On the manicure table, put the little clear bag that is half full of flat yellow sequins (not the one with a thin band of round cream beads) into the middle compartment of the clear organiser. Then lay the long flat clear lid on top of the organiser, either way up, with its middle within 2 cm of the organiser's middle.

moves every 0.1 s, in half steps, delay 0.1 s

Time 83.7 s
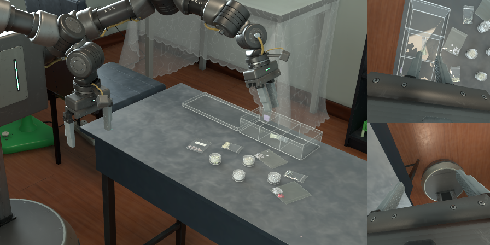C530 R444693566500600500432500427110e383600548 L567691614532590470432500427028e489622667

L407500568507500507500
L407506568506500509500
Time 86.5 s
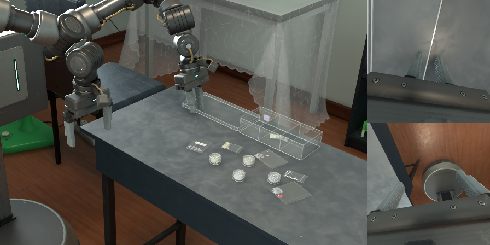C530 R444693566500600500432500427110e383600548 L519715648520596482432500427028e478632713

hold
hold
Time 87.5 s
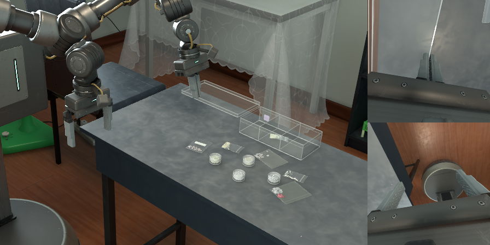C530 R444693566500600500432500427110e383600548 L517701649520596481432500427002e474626715

L498482500
L500494500
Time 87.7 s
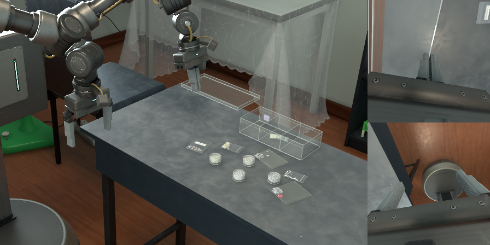C530 R444693566500600500432500427110e383600548 L517696649520596482432500427002e472623715

hold
hold
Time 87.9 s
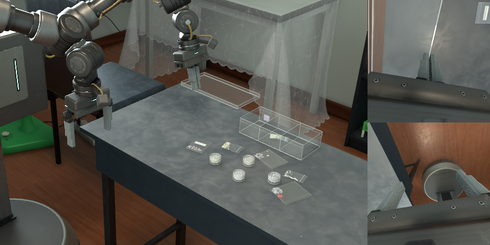C530 R444693566500600500432500427110e383600548 L517696649519596482432500427002e472623715

L514498485
L532498466
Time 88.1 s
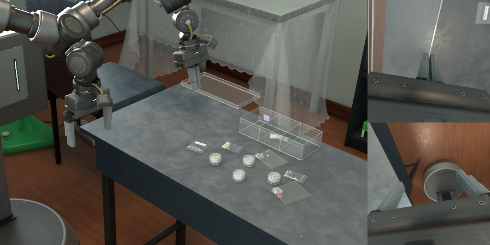C530 R444693566500600500432500427110e383600548 L518696649519596482432500427002e473622713

L551498446500500498500
L563498434
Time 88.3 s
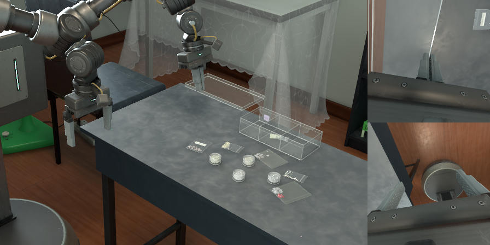C530 R444693566500600500432500427110e383600548 L523696644519596482432500427002e475619707

L572496426
L575494423
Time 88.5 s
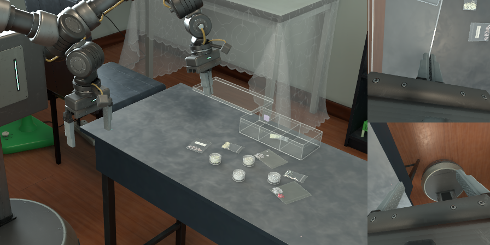C530 R444693566500600500432500427110e383600548 L530696636519596482432500427002e479616697

L575494423
L573494424
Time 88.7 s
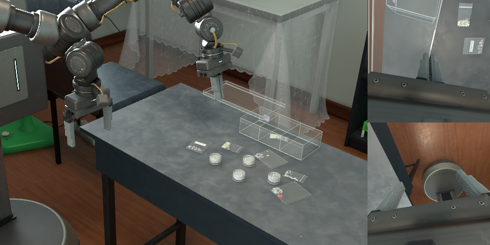C530 R444693566500600500432500427110e383600548 L538696629519596482432500427002e482615686

L574494426
L572496428
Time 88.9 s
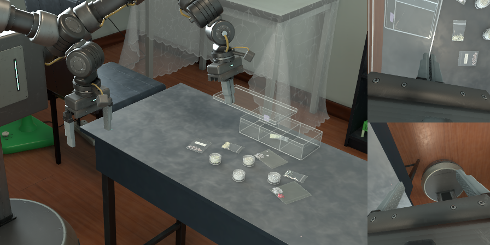C530 R444693566500600500432500427110e383600548 L546695621519596482432500427002e485615675

L565504433
L556512441
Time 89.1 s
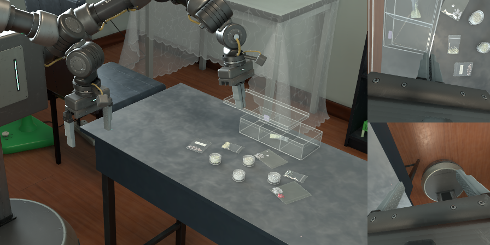C530 R444693566500600500432500427110e383600548 L552696614519596482432500427002e487618664

L545520455
L531524470
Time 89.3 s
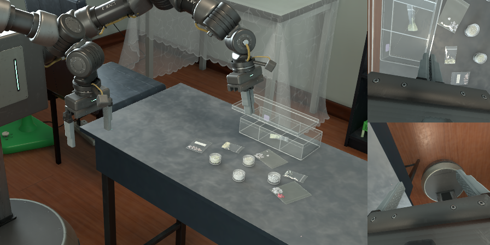C530 R444693566500600500432500427110e383600548 L557698609520596482432500427002e489621656

L518524485
L509520492
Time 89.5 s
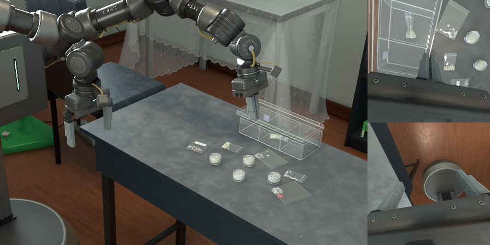C530 R444693566500600500432500427110e383600548 L559700607520596482432500426002e490623654

L502510498500500498500
L500502500
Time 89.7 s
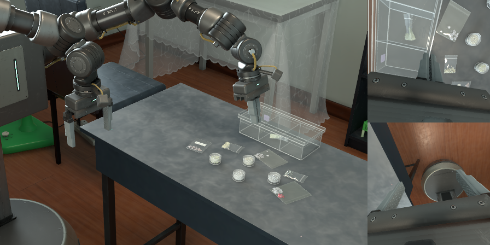C530 R444693566500600500432500427110e383600548 L560702607520596482432500427002e490625653

hold
hold
L500500500500500500512
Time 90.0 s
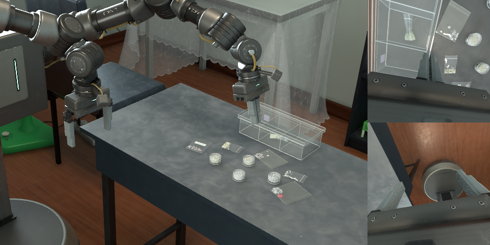C530 R444693566500600500432500427110e383600548 L560702607520596482432500427002e490624653

hold
L500500500
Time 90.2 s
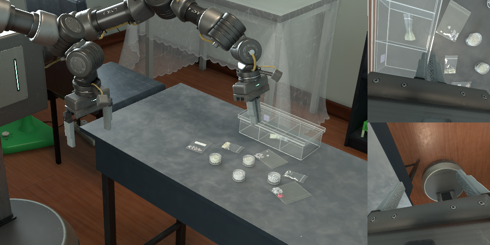C530 R444693566500600500432500427110e383600548 L560702607520596482432500427014e490625653

hold
L500490500
L500474500
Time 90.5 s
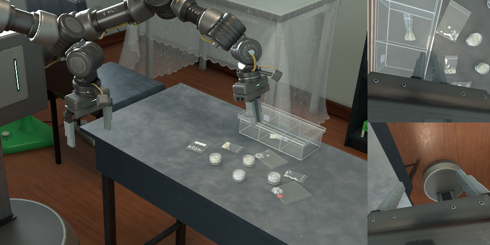C530 R444693566500600500432500427110e383600548 L560702607520596482432500427014e490624653

L498454500
L494438501
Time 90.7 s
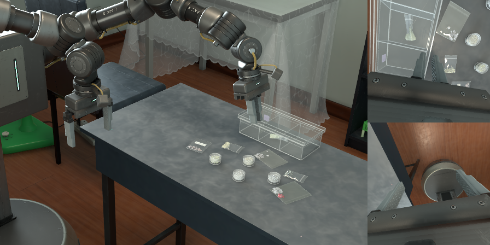C530 R444693566500600500432500427110e383600548 L560700607520596482432500426014e490624653

L485434505500500500540
L472440511500500500540
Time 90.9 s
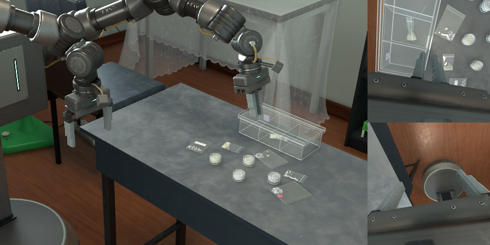C530 R444693566500600500432500427110e383600548 L559692607520596481432500427014e487619653

L454450516500500500540
L441456523500500500540
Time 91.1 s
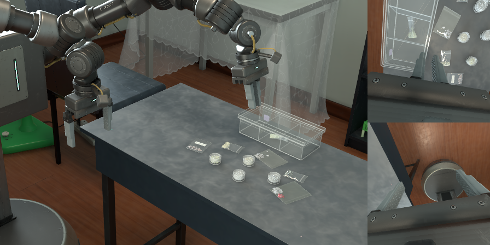C530 R444693566500600500432500427110e383600548 L556686608521596481432500427029e485614657

L435462524500500500540
L439468523500500500540
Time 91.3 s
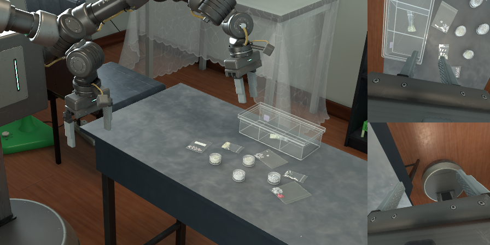C530 R444693566500600500432500427110e383600548 L551683610521596481432500427051e484612661

L449476520500500500540
L460482515500500502531
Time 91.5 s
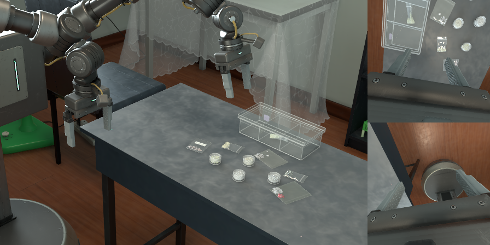C530 R444693566500600500432500427110e383600548 L543679613521596481432501427087e480607669

L473488509500500502500
hold
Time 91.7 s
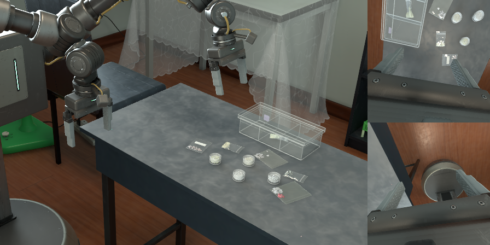C530 R444693566500600500432500427110e383600548 L540677614521596481432500427110e479606672

L496500501
hold
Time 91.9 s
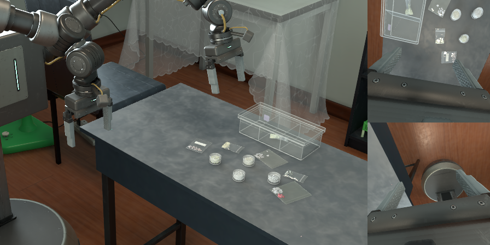C530 R444693566500600500432500427110e383600548 L539677615521596481432500426110e479606672

hold
hold
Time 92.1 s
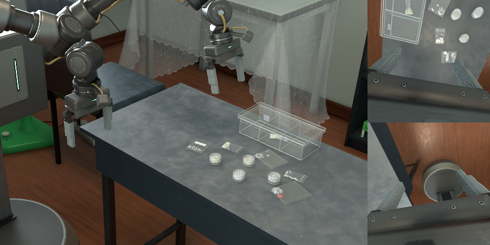C530 R444693566500600500432500427110e383600548 L539677615521596481432500426110e479606672

hold
hold
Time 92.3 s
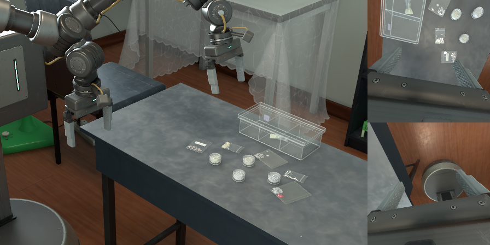C530 R444693566500600500432500427110e383600548 L539677615521596481432500426110e479606672

hold
hold
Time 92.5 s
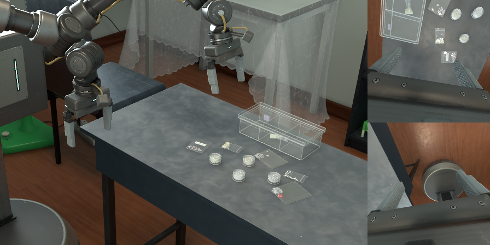C530 R444693566500600500432500427110e383600548 L539677615521596481432500426110e479606672

hold
hold
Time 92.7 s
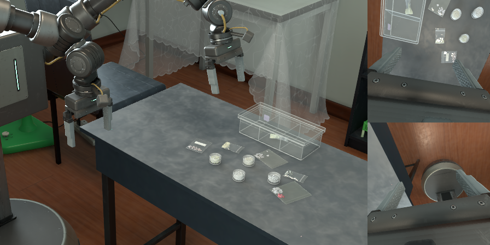C530 R444693566500600500432500427110e383600548 L539677615521596481432500426110e479606672

done
